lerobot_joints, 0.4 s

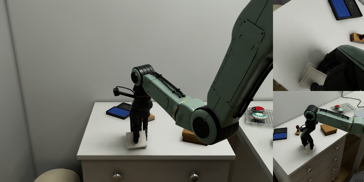R joints 6 13 89 -3 -95 29, 558 -28 37, -39 30 -87, 71 -50 -49, 29, tips 24 50 145, 28 98 150, 6 99 150, -16 99 146. Torso joints 674. Camera -179 562 630, 72 -58 -38, -63 -78 -1
{"j1.pos": 6.3, "j2.pos": 13.4, "j3.pos": 88.7, "j4.pos": -2.6, "j5.pos": -95.2, "j6.pos": 28.8, "grip.pos": 25, "thumb_x.pos": 23.9, "thumb_y.pos": 50.1, "thumb_z.pos": 145.3, "index_x.pos": 27.7, "index_y.pos": 97.7, "index_z.pos": 149.8, "middle_x.pos": 5.6, "middle_y.pos": 99.3, "middle_z.pos": 149.6, "ring_x.pos": -16.1, "ring_y.pos": 99.4, "ring_z.pos": 145.6, "t1.pos": 674.4}

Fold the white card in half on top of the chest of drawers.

{"j1.pos": 6.3, "j2.pos": 13.6, "j3.pos": 88.1, "j4.pos": -2.5, "j5.pos": -95.3, "j6.pos": 28.9, "grip.pos": 11, "thumb_x.pos": 27.3, "thumb_y.pos": 68.4, "thumb_z.pos": 138.8, "index_x.pos": 28.1, "index_y.pos": 99.4, "index_z.pos": 150.2, "middle_x.pos": 5.9, "middle_y.pos": 99.7, "middle_z.pos": 150.1, "ring_x.pos": -16.1, "ring_y.pos": 99.1, "ring_z.pos": 145.5, "t1.pos": 674.1}
